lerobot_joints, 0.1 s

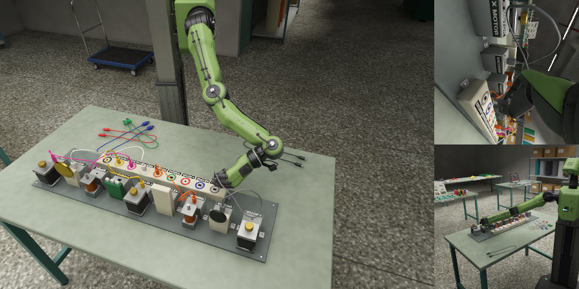R joints 16 60 41 -111 43, 149 -702 100, -79 32 -52, -37 -93 -2, 3, tips 17 34 125, 16 58 125, 7 45 63, -11 43 55. Torso joints 697. Base. Camera 173 -1316 796, -2 75 -66, 100 2 -1
{"j1.pos": 16.0, "j2.pos": 59.9, "j3.pos": 40.9, "j4.pos": -110.6, "j5.pos": 42.6, "grip.pos": 3, "thumb_x.pos": 17.3, "thumb_y.pos": 33.7, "thumb_z.pos": 124.7, "index_x.pos": 15.8, "index_y.pos": 57.7, "index_z.pos": 125.4, "middle_x.pos": 6.8, "middle_y.pos": 44.8, "middle_z.pos": 62.7, "ring_x.pos": -10.7, "ring_y.pos": 43.5, "ring_z.pos": 55.3, "t1.pos": 696.9, "forward.pos": 0.0, "left.pos": 0.0, "turn_left.pos": 0.0}

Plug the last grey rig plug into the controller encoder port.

{"j1.pos": 15.9, "j2.pos": 59.9, "j3.pos": 40.9, "j4.pos": -110.6, "j5.pos": 42.6, "grip.pos": 0, "thumb_x.pos": 17.2, "thumb_y.pos": 43.5, "thumb_z.pos": 121.6, "index_x.pos": 17.1, "index_y.pos": 47.6, "index_z.pos": 121.7, "middle_x.pos": 6.7, "middle_y.pos": 44.8, "middle_z.pos": 62.8, "ring_x.pos": -10.7, "ring_y.pos": 43.5, "ring_z.pos": 55.3, "t1.pos": 696.9, "forward.pos": 0.1, "left.pos": 0.0, "turn_left.pos": 0.0}
